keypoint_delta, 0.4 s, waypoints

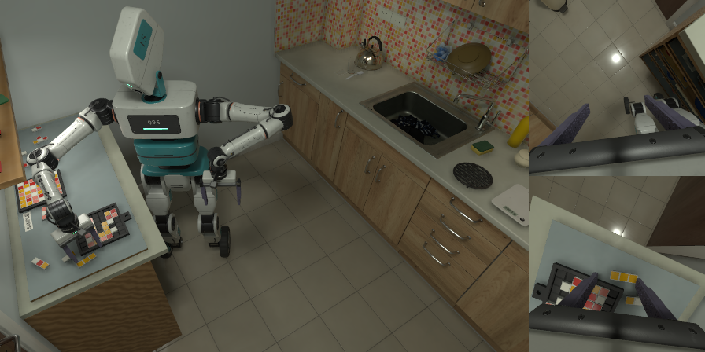R -681 1188 744, 1 100 0, -69 1 -73, 88. L -170 1150 967, 0 100 0, -100 0 -2, 128. Base. Camera 1256, 1 72 70, 100 -1 0

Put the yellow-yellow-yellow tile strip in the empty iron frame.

R488513488501502496496499501 L500500500 B500500500
